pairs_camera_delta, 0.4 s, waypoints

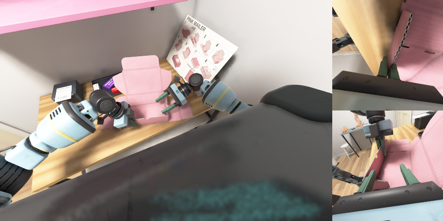R -27 -25 596, -83 54 11, -43 -76 50, 68. L -154 65 584, 34 46 82, -14 -84 53, 5. Base. Camera 1356, 0 -54 -84

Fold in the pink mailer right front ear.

R: position x=+1 y=+5 z=+1 rotation rx=+1.0 ry=+0.1 rz=-0.4 grip=+1 | L: position x=-1 y=+2 z=+3 rotation rx=+0.1 ry=-0.1 rz=-0.1 grip=-3 | base forward=+0 left=+0 turn_left=+0.0
